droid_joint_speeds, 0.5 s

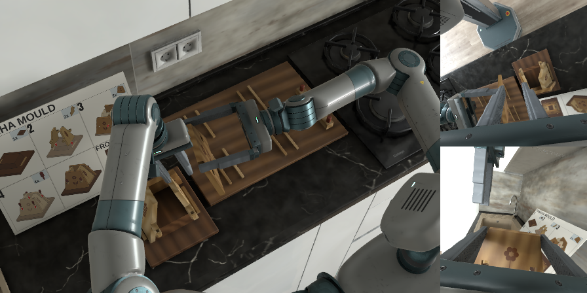R joints 89 22 -81 117 -141 24 -126, 544 218 273, 24 97 -10, 97 -24 0, 120. L joints -18 132 40 102 145 -88 21, 469 307 332, -2 -26 -97, 25 93 -25, 39. Torso joints 640. Base. Camera -123 567 1430, 46 -29 -84, -51 -86 1

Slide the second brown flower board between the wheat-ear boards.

[-0.04, -0.29, 0.13, 0.09, -0.12, 0.19, 0.10, 0.14, 0.05, -0.02, 0.05, -0.02, 0.05, -0.05, 0.22, 0.70, -0.001, 0.000, 0.000, 0.000]
